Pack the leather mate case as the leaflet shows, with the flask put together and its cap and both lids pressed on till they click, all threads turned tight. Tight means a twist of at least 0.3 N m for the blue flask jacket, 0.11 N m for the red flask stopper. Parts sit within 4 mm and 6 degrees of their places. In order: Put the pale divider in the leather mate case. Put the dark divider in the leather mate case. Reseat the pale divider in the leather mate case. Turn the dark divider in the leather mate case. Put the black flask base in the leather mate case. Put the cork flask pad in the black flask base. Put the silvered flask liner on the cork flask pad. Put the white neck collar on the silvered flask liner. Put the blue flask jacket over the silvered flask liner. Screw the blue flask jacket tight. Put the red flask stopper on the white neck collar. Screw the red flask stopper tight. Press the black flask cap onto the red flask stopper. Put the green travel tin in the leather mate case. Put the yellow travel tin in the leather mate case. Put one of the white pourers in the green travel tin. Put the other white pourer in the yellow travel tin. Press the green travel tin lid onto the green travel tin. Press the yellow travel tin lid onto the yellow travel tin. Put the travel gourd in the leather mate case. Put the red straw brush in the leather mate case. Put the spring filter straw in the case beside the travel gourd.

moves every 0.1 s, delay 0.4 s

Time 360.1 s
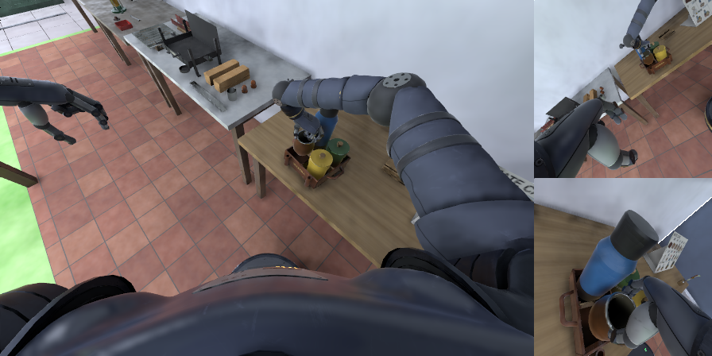C560 R541636377500600500599500486058t516510624i524582625m507584625r490543556l478542551e563557326 L396576326501600500429501430056t515489625i524418625m506418625r490460566l479460559e362547236 E495560

R500532500
R499526500
R500517500
R500508500
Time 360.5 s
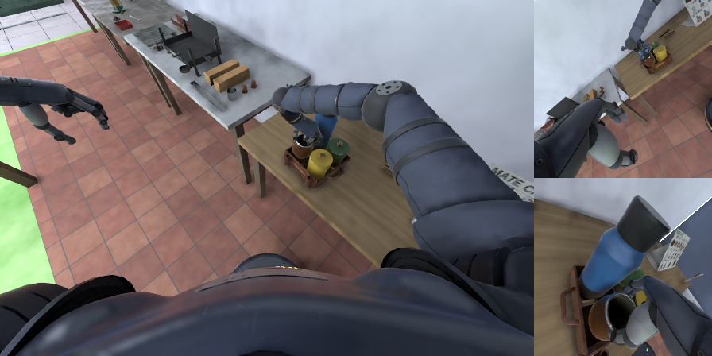C560 R541643376500600499599500486058t516510624i524582625m507584625r490543556l478542551e562560325 L396576326501600500429501430056t515489625i524418625m506418625r490460566l479460559e362547236 E495560

hold
hold
hold
Rt501514499i499492499m500494499
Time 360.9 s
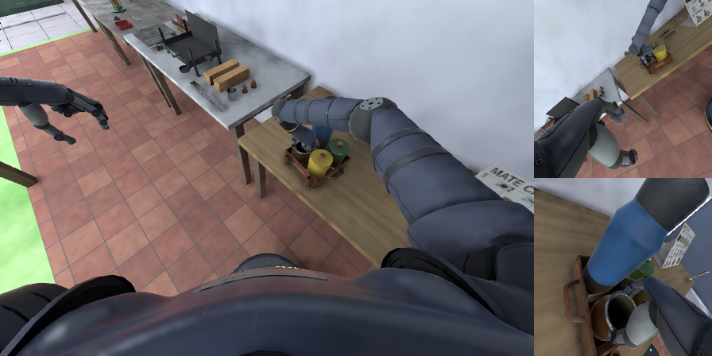C560 R541653377500600499599499486058t516510624i524582625m507584625r490543556l478542551e558568324 L396576326501600500429501430056t515489625i524418625m506418625r490460566l479460559e362547236 E495560

Rt500505500i500497500m500498500
Rt500499500i500501500m500501500
Rt500498500i500502500m500502500
Rt500497500i500503500m500504500
Rt500496500i500504500m500504500
Rt500489500i500512500m500511500r500498504l501498502
Rr500499504l500499503
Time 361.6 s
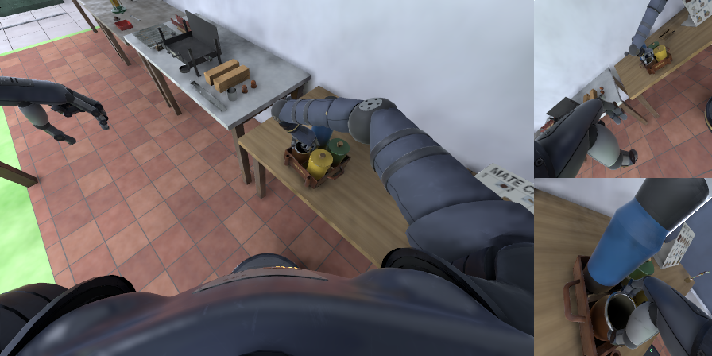C560 R541653377500600500599499486061t516508624i524584625m507585625r490543556l478542551e558568324 L396576326501600500429501430056t515489625i524418625m506418625r490460566l479460559e362547236 E495560

Rr500498507l500498505
Rl500499504
Rr500500503l500500502
Rr500500502l500500502
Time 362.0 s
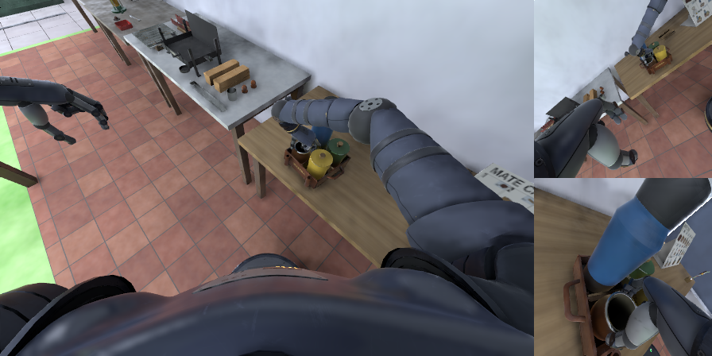C560 R541653376500600499599500486079t516500625i524593626m507593625r490542558l479541552e558568324 L396576326501600500429501430056t515489625i524418625m506418625r490460566l479460559e362547236 E495560

Rr500500502
hold
Rr500500501l501500501
Rr500500501l501500501 E497500
E481497
Rl500500501 E452492
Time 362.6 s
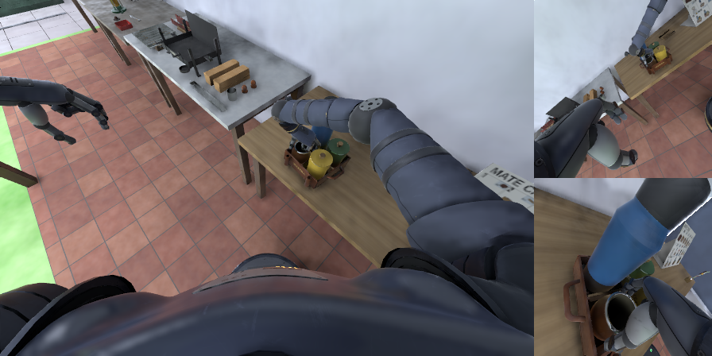C560 R541653377500600500599500486086t515496624i524597625m507597625r490540565l478539558e558568324 L396576326501600500429501430056t515489625i524418625m506418625r490460566l479460559e362547236 E495560

E419485
E391480
E377478
E381479
E402483
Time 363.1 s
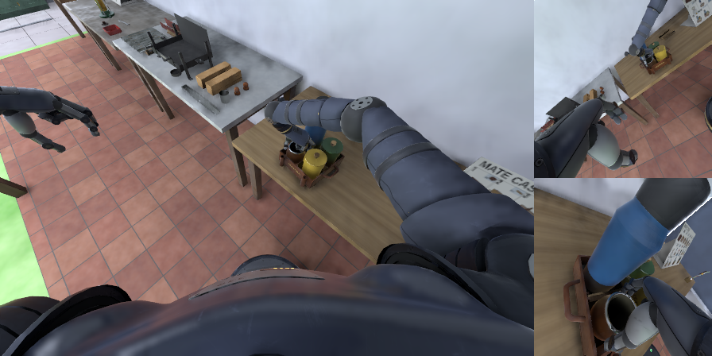C559 R530653379500600500600500493086t515496624i524597625m507597625r490540566l479539559e551569328 L389576318501600500434501424056t515489625i524418625m506418625r490460566l479460559e363547226 E491559

E437489
hold
hold
hold
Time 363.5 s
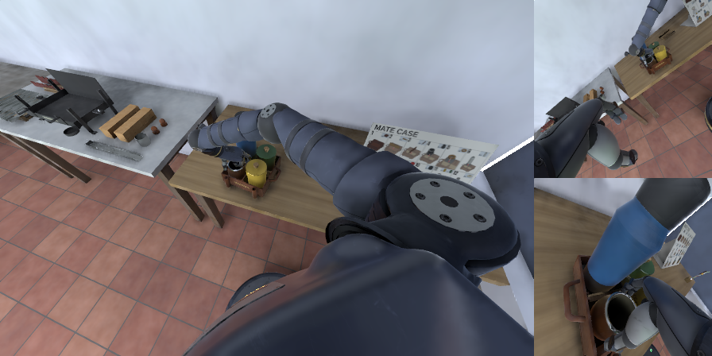C553 R450655371500600500589500546086t515496624i524597625m507597625r490540566l479539560e494570338 L362578245501600500484501401056t515489625i524418625m506418625r490460566l479460559e387548153 E459554

hold
hold
hold
hold
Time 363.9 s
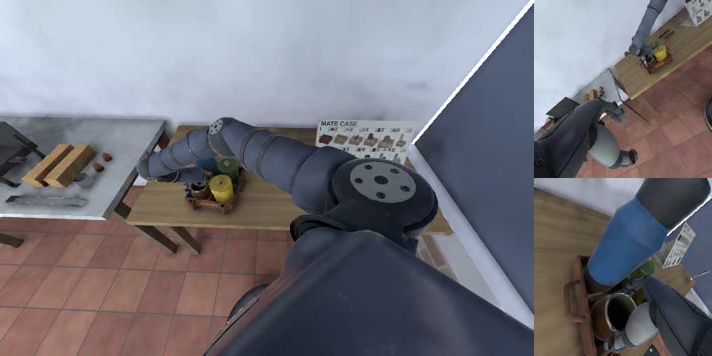C552 R429655361501600500580500560086t515496624i524597625m507597625r490540566l479539560e478571336 L361579223501600501499501400056t515489625i524418625m506418625r490460566l479460559e401549135 E450552

E514501
E541503
E571505
E589507
E585507
E560505
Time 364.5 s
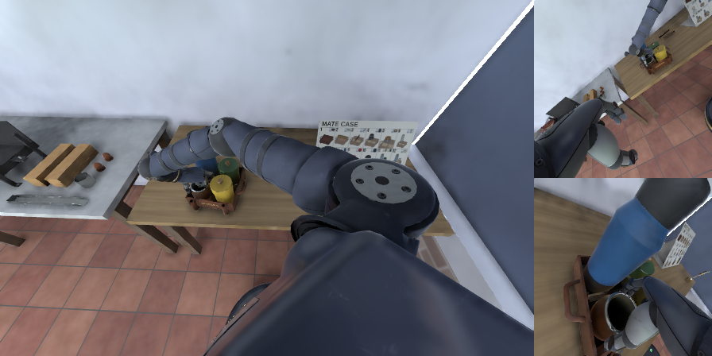C552 R436655364500600500583500555086t515496624i524597625m507597625r490540566l479539560e483571337 L361579230501600501494501400056t515489625i524418625m506418625r490460566l479460559e396549141 E453552

hold
hold
hold
hold
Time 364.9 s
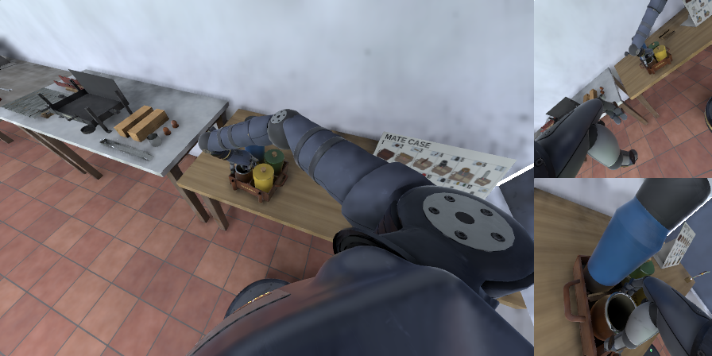C554 R481655379500600500597500526086t515496624i524597625m507597625r490540566l479539560e518570337 L368578275501600500463501407056t515489625i524418625m506418625r490460566l479460559e373548179 E472554

hold
hold
R500488500t500503500i500497500m500497500
R501474500t500511500i500489500m500489500e511477507
R507462499500498500500t499512500i500488500m500488500e520467511
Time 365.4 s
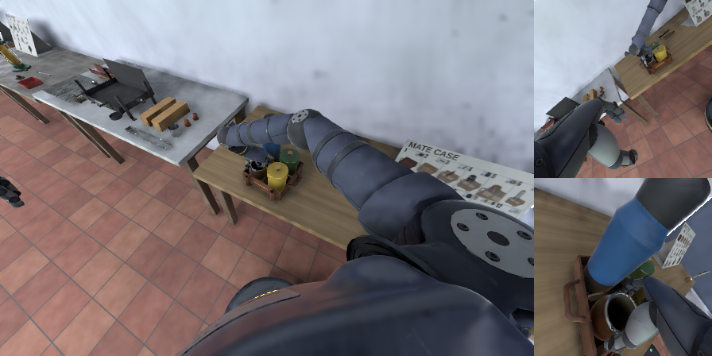C554 R492655380500600500598500519086t515496624i524597625m507597625r490540566l479539560e525570336 L371578285501600500456501410056t515489625i524418625m506418625r490460566l479460559e369548189 E476554

R516459496499495500500t499512500i500488500m500488500e531463512
R530465493499490500500t500511500i500488500m500488500e547464511
R543476491500486500500t500510500i500488500m500488500
R550487489499483500500t500510500i500489500m500488500
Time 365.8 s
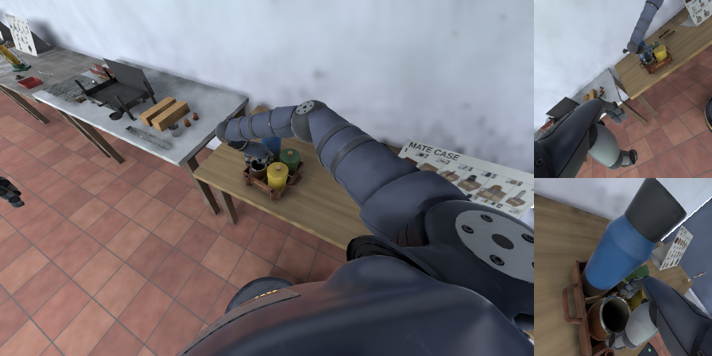C554 R492647380500600500598500519071t516503625i524589625m507589625r490540566l479539560e527566337 L371578285501600500456501410056t515489625i524418625m506418625r490460566l479460559e369548189 E476554

R552493487499482500500t500509500i500495500m500495500
R552496486499481500500t500499500i500499500m499500500
R552496486499481500500t500504499i499496499m500497499r500500499l500500499e566493485
R552496487500482500500t500503500i500498500m500498500r499500500l501500500e566499479
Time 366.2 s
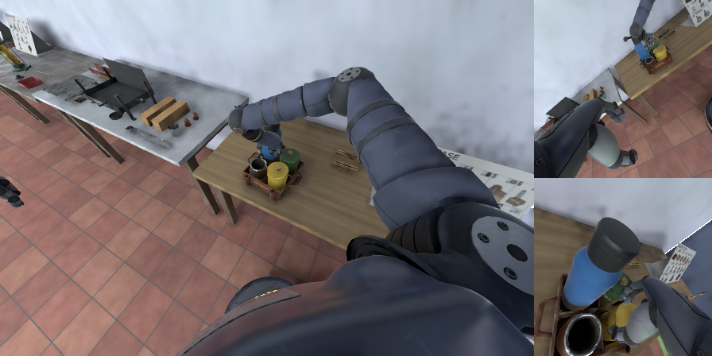C554 R507632377500600500593500536042t515517624i524574625m507574625r490540566l479539560e546551342 L371578285501600500456501410056t515489625i524418625m506418625r490460566l479460559e369548189 E476554

R552496487500482500500t500505500i500498500m500498500r500500499e568504471
R552496488500481500500t501510498i500495499m500496499r500500498l500500498e569507462
R552496488500481500500t500502500i500499500m500499500r500500501l500499500e567512453
R552495487500482500500t500498500i500502500m500501500r500500501l500500501
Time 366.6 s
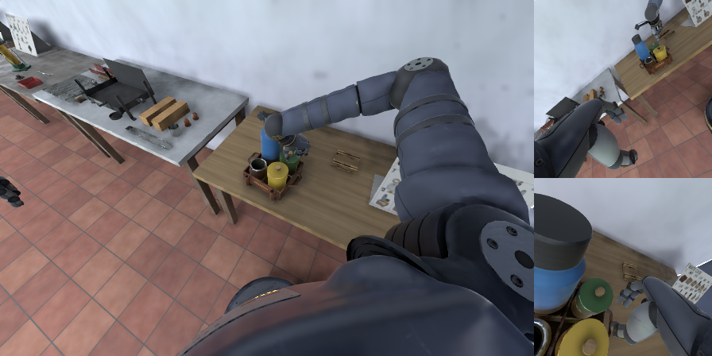C554 R530630371500600499579501561032t515522624i524568625m506569625r490540566l478539559e575546338 L371578285501600500456501410056t515489625i524418625m506418625r490460566l479460559e369548189 E476554

R553496487500482500500i500503501m500502501
R552496487500482500500
R553496487500482500500
R553496488500482500500
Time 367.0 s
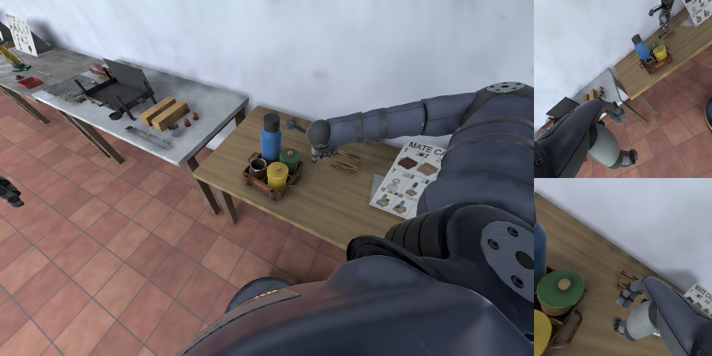C554 R556627365500600499556500583025t515527624i524567625m506567625r490540566l479539559e611550316 L371578285501600500456501410056t515489625i524418625m506418625r490460566l479460559e369548189 E476554

R553496488500481500500
R552497487500481500500
R553497487500482500500e506503442
R553496488500481500500e502499452
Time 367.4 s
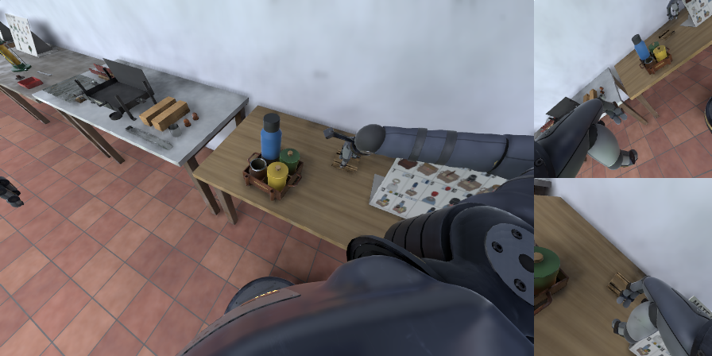C554 R576625361500600499534501594028t515525624i524568626m506568625r490540566l479539560e627554292 L371578285501600500456501410056t515489625i524418625m506418625r490460566l479460559e369548189 E476554

R553496489500481500500e500493464
R552496489500482499500e499492474
R550496489501482499500e498497480
R540497491501485500500 Le500500500
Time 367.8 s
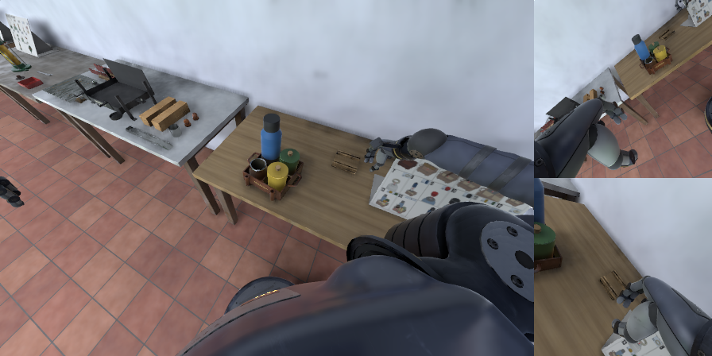C554 R602623354499600499503501600028t515525624i524568626m506568625r490540566l479539560e633558258 L371578285501600500456501410056t515489625i524418625m506418625r490460566l479460559e369548189 E476554

R529498493500489500500e499506493
R515499496500493500500e500500498
Re500498499
hold
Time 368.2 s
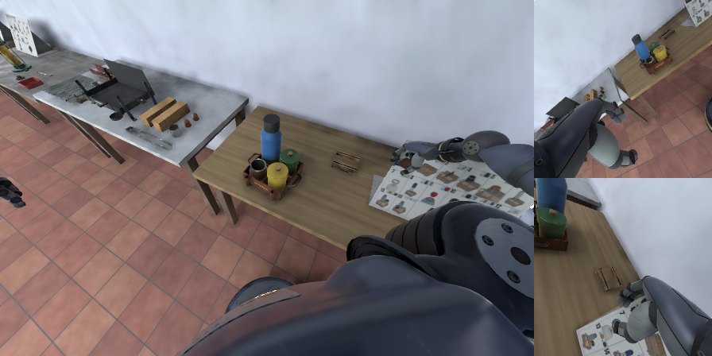C554 R622622350500600500481500598028t515525624i524568626m506568625r490540566l479539560e633557250 L371579285501600500456501410056t515489625i524418625m506418625r490460566l479460559e369549189 E476554

hold
B500500499
B500500493
B500500480
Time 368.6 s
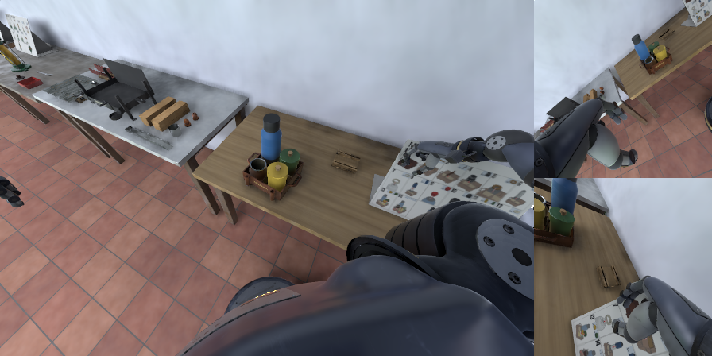C554 R627620349500600500473500596028t515525624i524568626m506568625r490540566l479539560e632557248 L371578285501600500456501410056t515489625i524418625m506418625r490460566l479460559e369548189 E476554

B500500465
R502502499 L501501501 B500500452
B500500442
R501502499500501500500 L501501501 B500500435
